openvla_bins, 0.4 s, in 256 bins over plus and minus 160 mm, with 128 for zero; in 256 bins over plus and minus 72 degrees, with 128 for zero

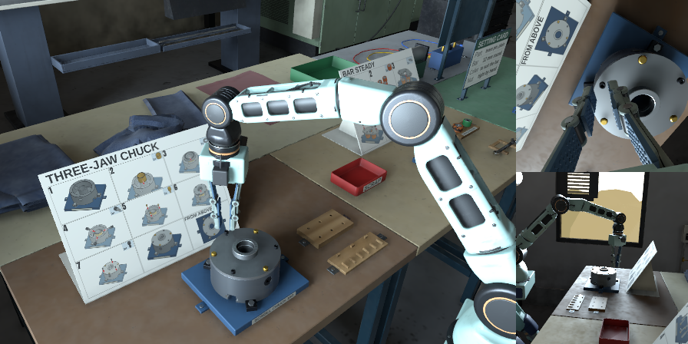R -74 109 1026, -2 84 54, 99 9 -9, 21. Camera 805, 3 -83 -55

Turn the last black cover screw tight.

129 129 129 130 72 92 39
